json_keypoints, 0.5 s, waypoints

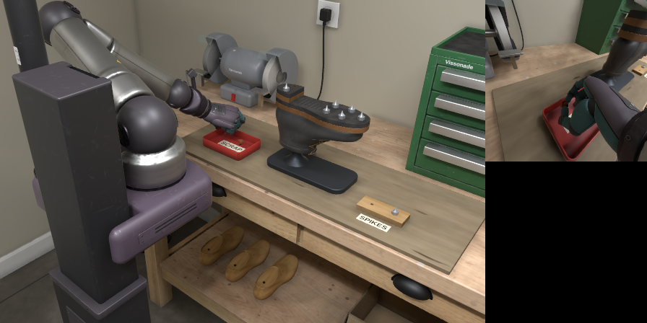R 529 203 57, 46 20 -87, 59 -80 13, 4, tips 18 33 106, 18 58 108, 7 45 63, -10 42 56, -22 42 51. Base. Camera -453 -669 727, 66 55 -51, 65 -76 1
{"arm": {"points": [474.3, 179.5, 160.6, 522.4, 212.8, 55.2, 536.4, 193.9, 58.3], "thumb": [18.0, 32.9, 106.5], "index": [18.2, 58.5, 108.2], "middle": [6.8, 44.9, 62.5], "ring": [-9.8, 42.1, 56.2], "little": [-22.0, 41.7, 51.0]}, "base": [0.0, 0.0, 0.000]}

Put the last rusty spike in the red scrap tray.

{"arm": {"points": [471.5, 181.8, 129.6, 520.6, 213.5, 24.4, 532.5, 197.6, 27.0], "thumb": [17.0, 39.9, 102.5], "index": [19.7, 49.4, 103.3], "middle": [6.8, 44.4, 63.2], "ring": [-9.8, 43.1, 55.2], "little": [-21.4, 41.3, 51.2]}}
